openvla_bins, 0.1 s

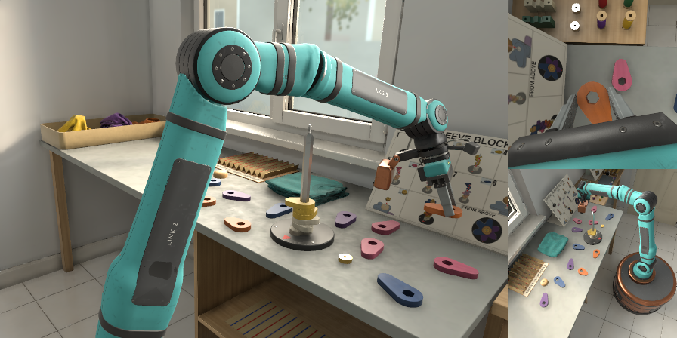R 477 92 967, 31 95 7, -50 22 -84, 55. Base. Camera 467, 3 -96 -28

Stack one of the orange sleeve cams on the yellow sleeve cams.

113 113 125 129 111 125 113 128 128 128
